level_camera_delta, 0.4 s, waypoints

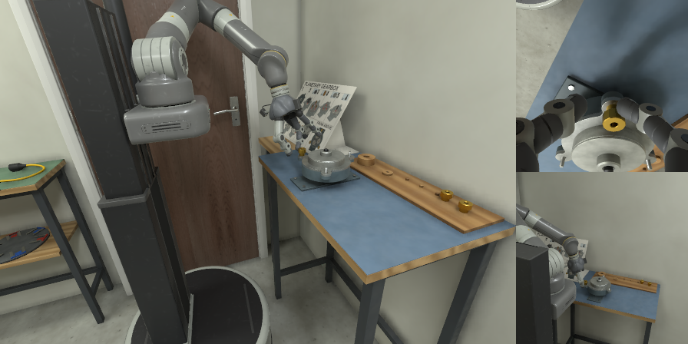R 102 283 817, 20 96 -18, 68 0 73, 30, tips 0 -28 176, 30 125 157, 0 26 178, -30 125 157. Camera 372, -3 41 91, 100 7 0

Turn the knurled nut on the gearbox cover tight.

R533500472499500501499t500500500i500500501m500499500r500501500
